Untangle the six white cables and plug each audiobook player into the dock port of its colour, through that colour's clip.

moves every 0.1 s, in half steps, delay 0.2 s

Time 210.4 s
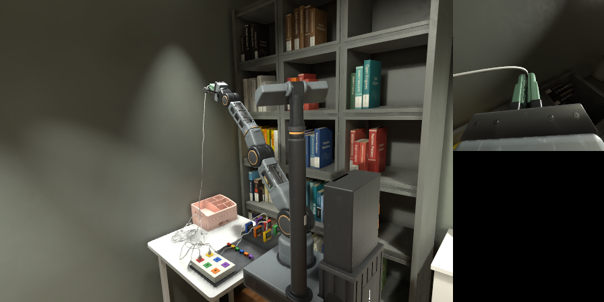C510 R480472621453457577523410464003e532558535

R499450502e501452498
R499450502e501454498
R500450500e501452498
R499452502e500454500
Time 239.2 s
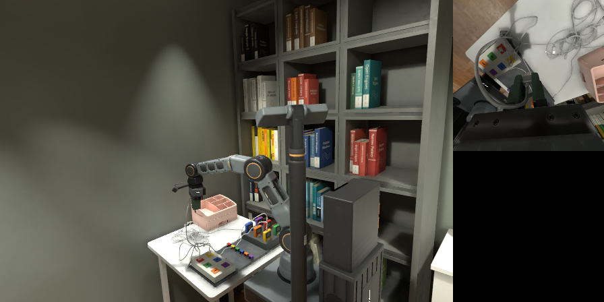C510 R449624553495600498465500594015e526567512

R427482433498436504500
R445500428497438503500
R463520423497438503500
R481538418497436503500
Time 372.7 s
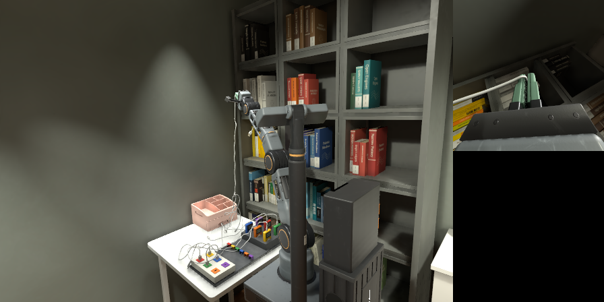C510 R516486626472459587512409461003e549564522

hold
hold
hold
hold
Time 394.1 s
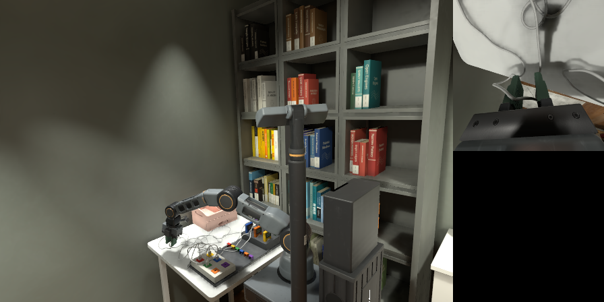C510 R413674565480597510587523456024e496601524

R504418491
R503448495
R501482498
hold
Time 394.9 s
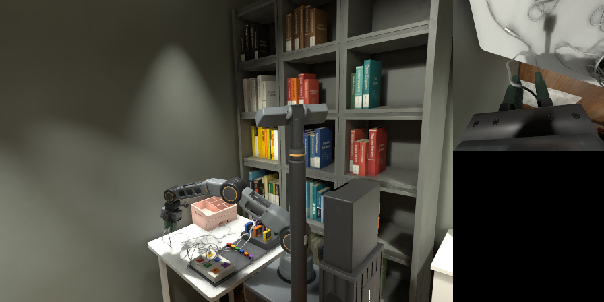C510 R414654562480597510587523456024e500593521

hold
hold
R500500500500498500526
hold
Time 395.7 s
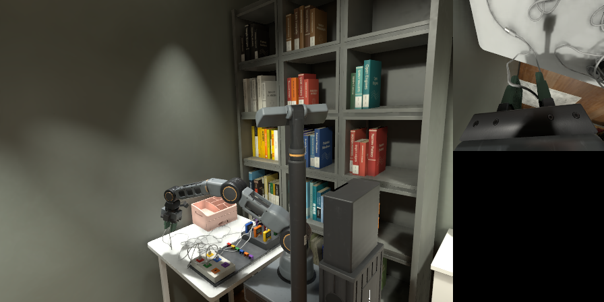C510 R414654563480597510587523457032e500593521

hold
hold
R502496501
R505474498503500503500
R508452497503500508500
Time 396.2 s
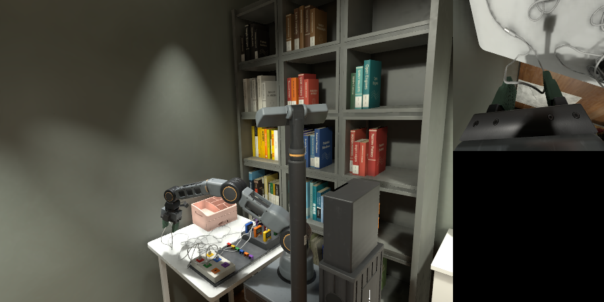C510 R414654562480597510587523457050e500593521

R511438496504500511500
R511440496505500509500
R511440496505500509500
R511440496505500509500
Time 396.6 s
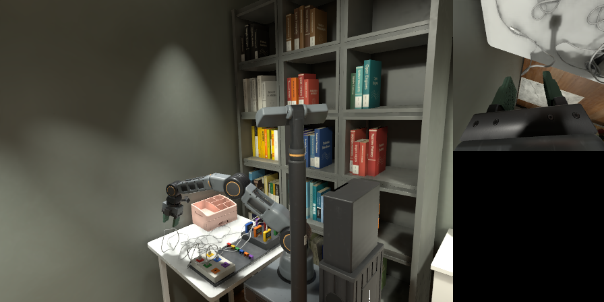C510 R416644562474596512586528457050e503587519

R512438497505500509500
R511442496505500509500
R506462496
R503486499501500503500
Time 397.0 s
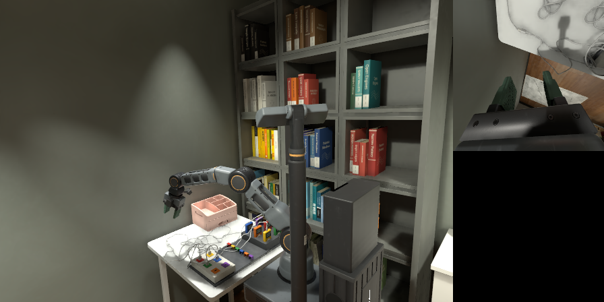C510 R418632561468594515584535459050e509580516

hold
hold
R500500500
hold
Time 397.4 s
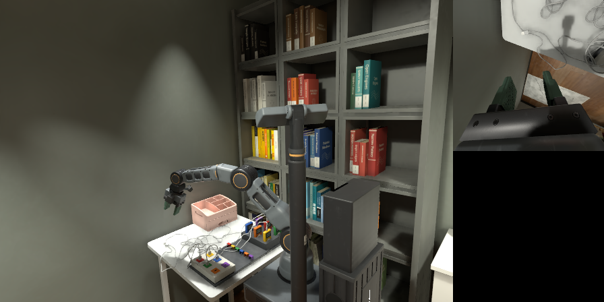C510 R419628561466593516583537459050e511577515

hold
hold
hold
hold
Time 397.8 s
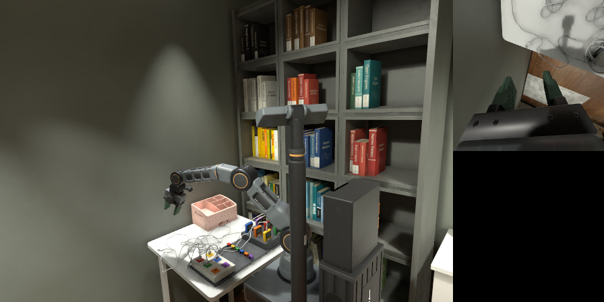C510 R419629561466593516583537459050e511577515

R511528514498474490530
R523554526497446483500
R529570533495432478500
R530568531495430478500
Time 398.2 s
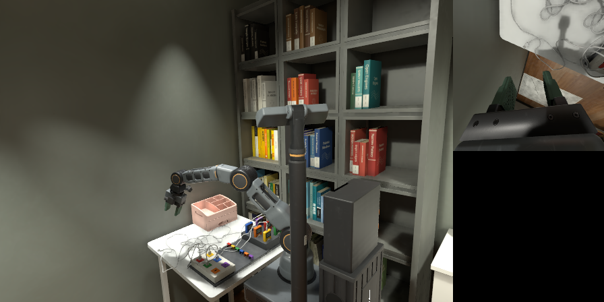C510 R420632562469594512589533469050e511578516

R528568531499432478500
R528570531504432478500
R526570530507432479500
R526570530509432480500
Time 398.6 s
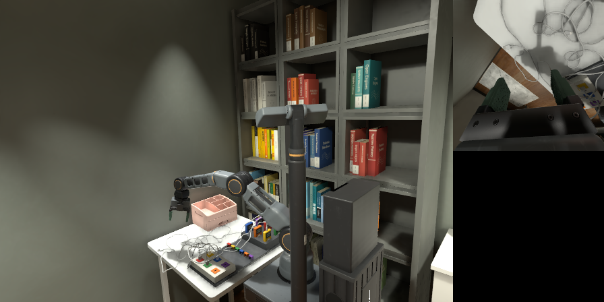C510 R426646569482598498597518515079e507586524

R523568531508438482500
R524566529508448484500
R520560527505468489500
R516552523
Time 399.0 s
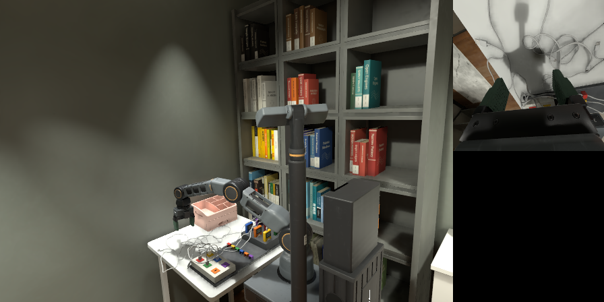C510 R431661575497600499581504558080e503595529

R510538516
R508526510
R505512504
hold
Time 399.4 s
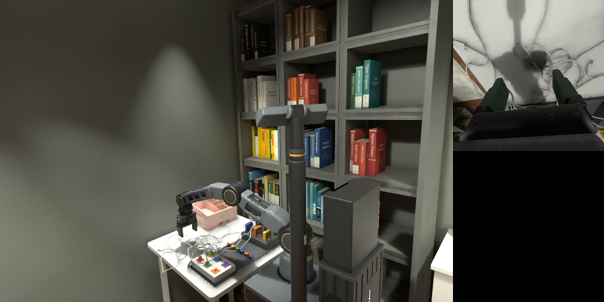C510 R434671580500600500575500566080e501600532

hold
hold
hold
R499506511500478500492
R499514522500454500500
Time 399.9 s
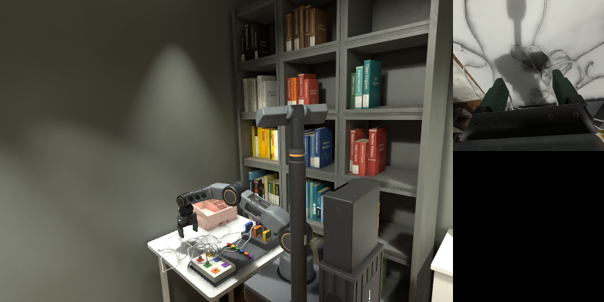C510 R434672580500600500575500566080e501601533

R499520526500442500500
R500520524500442500500
R500518524500442500492
R500518524500444500500
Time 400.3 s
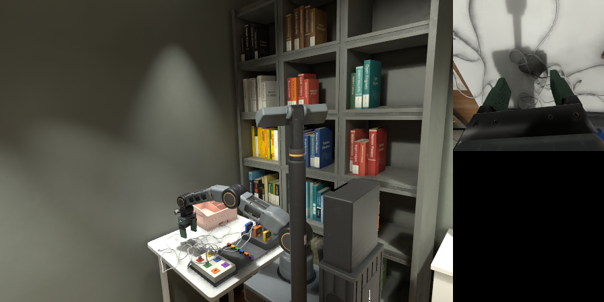C510 R434674584500600500551500586072e501605535

R499516522500444500492
R500514520500448500500
R499510513500466500492
R499506506
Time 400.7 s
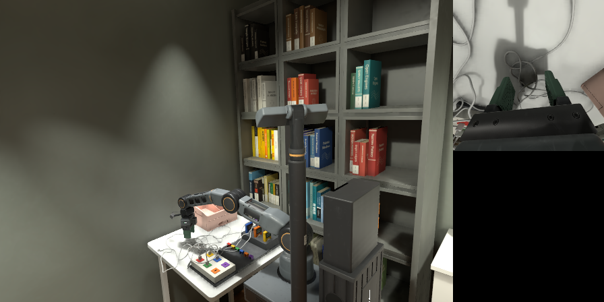C510 R434678589500600500513500599056e500611538

R499502502500498500492
hold
R500500500500502500492
R500500500
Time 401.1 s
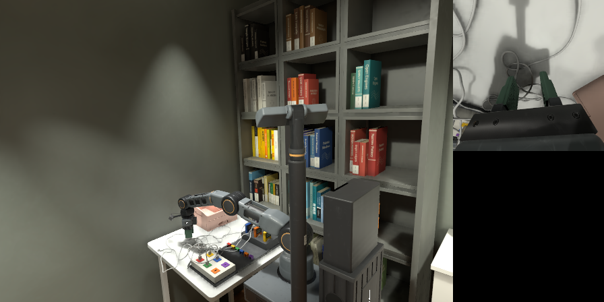C510 R434679590500600500503500600040e499615539

R500500500500500500492
hold
R500500500500500500495
R500500500501500503494
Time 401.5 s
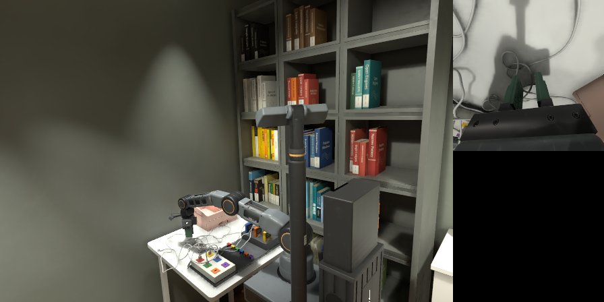C510 R434679590500600500503500600024e499615539

R499502502501500507500
R501504503499500511500
R501508503500500513500
R501506503500500513500
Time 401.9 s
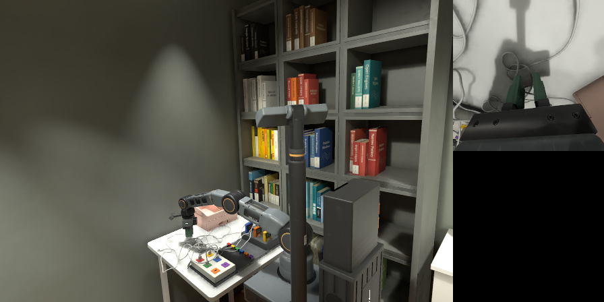C510 R434680590497600500503500600018e500613539

R502506501500500513500
R501506503500500513500
R502510501501500512500
R500514500501500507500
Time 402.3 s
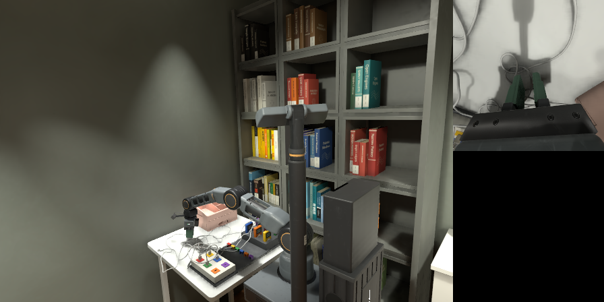C510 R434681591487599500503501600018e502608539

R500520500
R500522500499500502500
hold
hold
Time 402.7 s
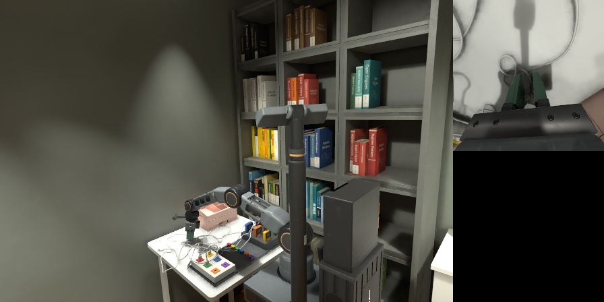C510 R434685591483598500503500600018e503607539

R500500500500500500492
hold
hold
hold
R500500500500500500496
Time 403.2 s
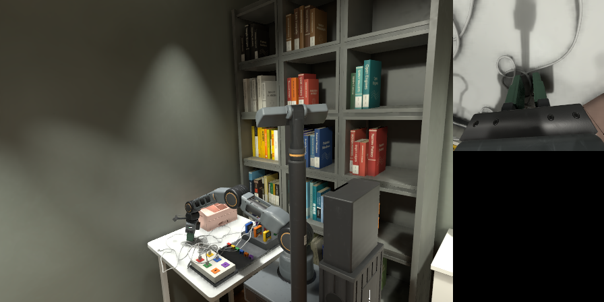C510 R434686591482598500503500600017e503607539

hold
R500500500500500500497
hold
hold
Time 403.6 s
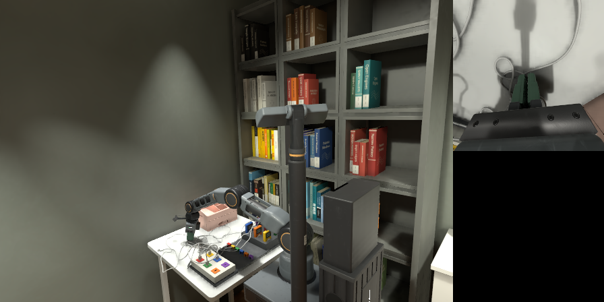C510 R434686591482598500503500600004e503607539

R498480499501504503500
R494462499500508504500
R491450500501510507500
R491452500501510507500
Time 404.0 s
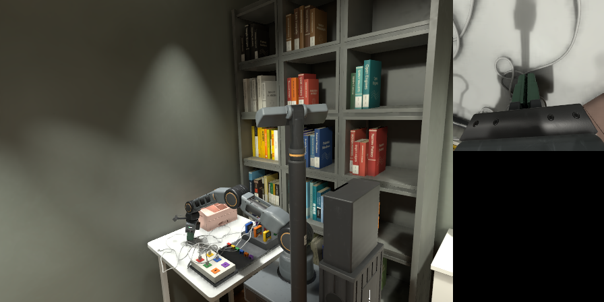C510 R434685591482598500504500600003e504606539

R492452498502510505500
R492454498500510504500
R491454500499510506500
R491452500501510507500
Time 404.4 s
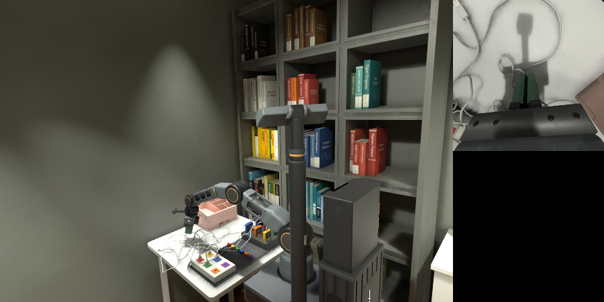C510 R432675591477597503512500599003e505600537

R491452500501508507500
R492454498501510507500
R493458501501510507500
R494464499502508505500
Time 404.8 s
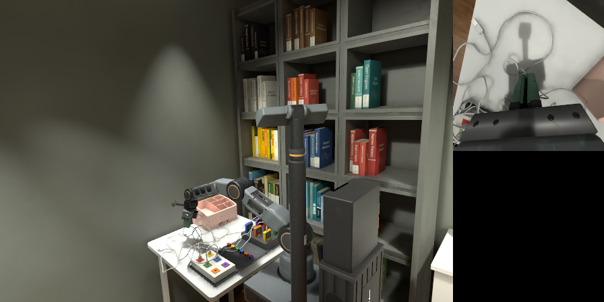C510 R430665590473596505518500598003e507596535

R496474500501504503500
R497486501
hold
R500498500
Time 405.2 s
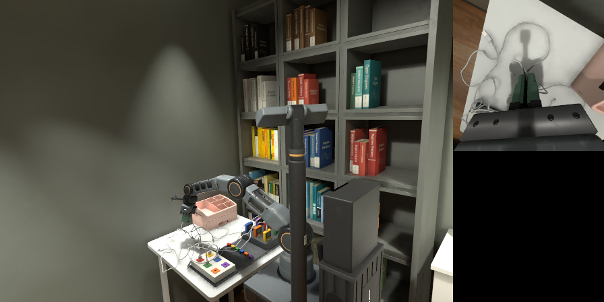C510 R429657590470595507524500597003e508593534

hold
hold
hold
hold
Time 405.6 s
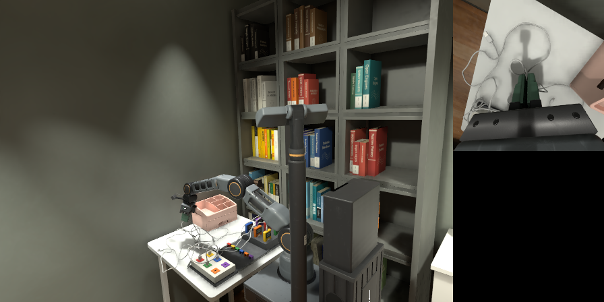C510 R429657591470595507524500597003e508593534

hold
hold
hold
hold
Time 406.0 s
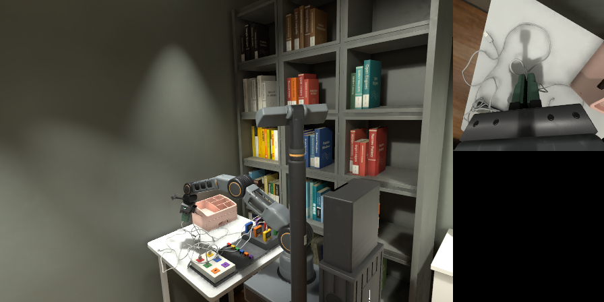C510 R429657590470595507524500597003e508593534

hold
hold
hold
hold
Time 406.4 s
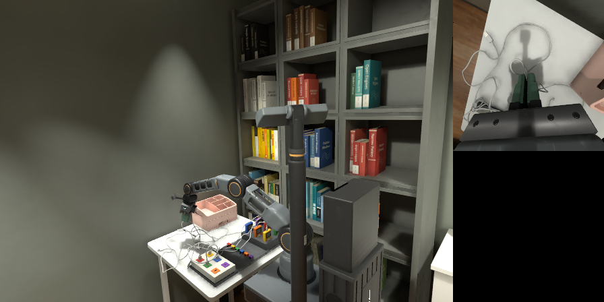C510 R429657590470595507524500597003e508593534

hold
R501478498500504504500
R499458497501506507500
R500444496503506508500
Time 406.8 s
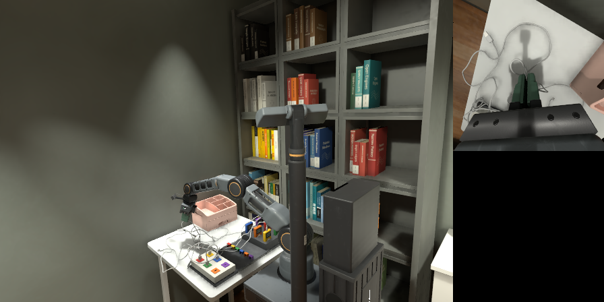C510 R429656590470595507524500597003e508592534

R500448496503506508500
R500446496503506508500
R499444497503506508500
R499446497503506508500
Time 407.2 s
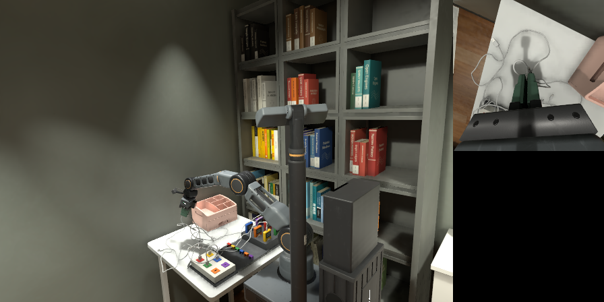C510 R429647590465593510528500596003e511588531

R500448496503506508500
R500448496503506508500
R500448496503504508500
R499446497505506509500
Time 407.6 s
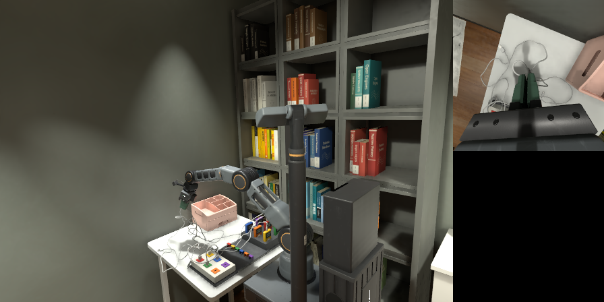C510 R429636589460591513532500595003e514583529

R500446496505506509500
R500446496503506508500
R499448497503506508500
R499452497503506508500
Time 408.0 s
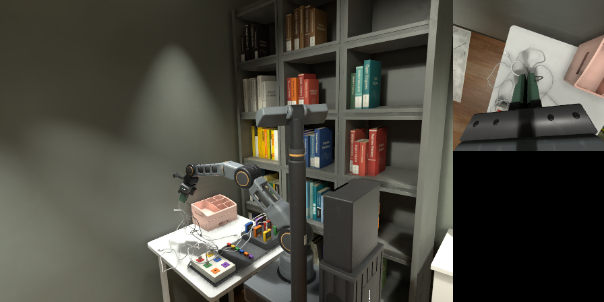C510 R429625588456588518536499593003e517579526

R499458497503504508500
R499466497501504507500
R501474498
R501484498
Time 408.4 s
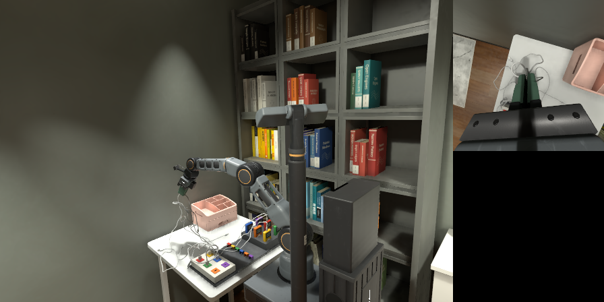C510 R428614587451584521540500592003e519575524

R500492500
hold
hold
hold
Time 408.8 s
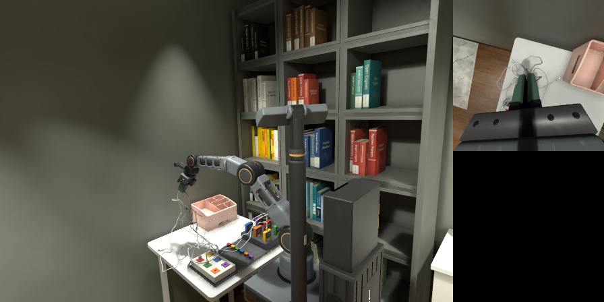C510 R428611587450584522541501591003e519575523

hold
hold
hold
hold
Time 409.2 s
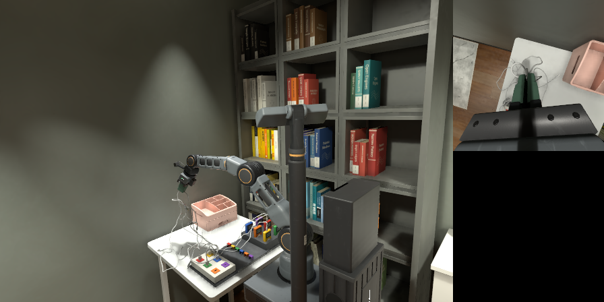C510 R428611587450584522541501591003e519575523

hold
hold
hold
R500496500501500503500
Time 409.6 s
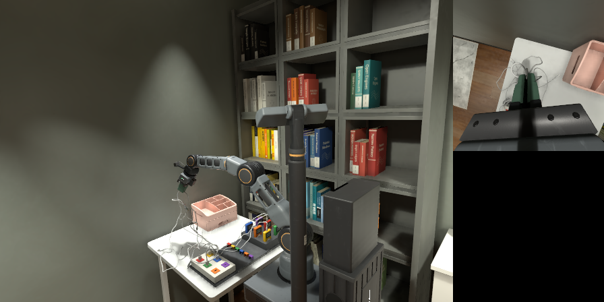C510 R428611587450584522541501591003e519575523

R500476500507504510500
R500454500513508519500
R500442500515508525500
R500442500515508525500
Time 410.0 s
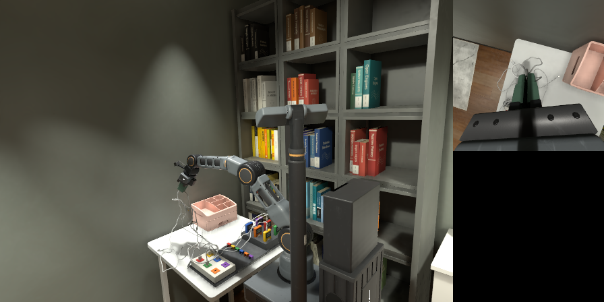C510 R428609587448582523542500591003e520574523

R499444502515510525500
R500442500517510525500
R500442500514508526500
R500442500514508526500
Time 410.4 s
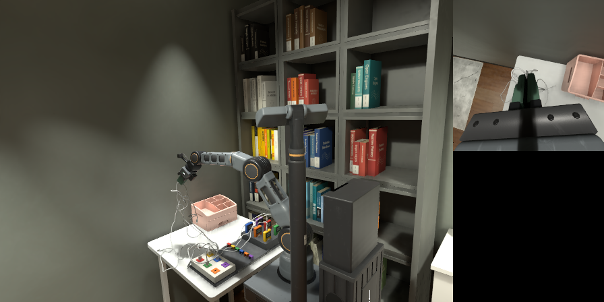C510 R428597587437569535548498588003e526568517

R500442500515508525500
R501440498517510525500
R502444501515510525500
R502448501515508525500
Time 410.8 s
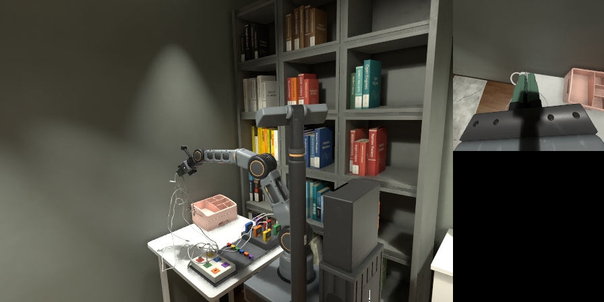C510 R428585587428552546553498585003e531565513

R500454500513508524500
R500462500512506521500
R500472500508504512500
R502484501
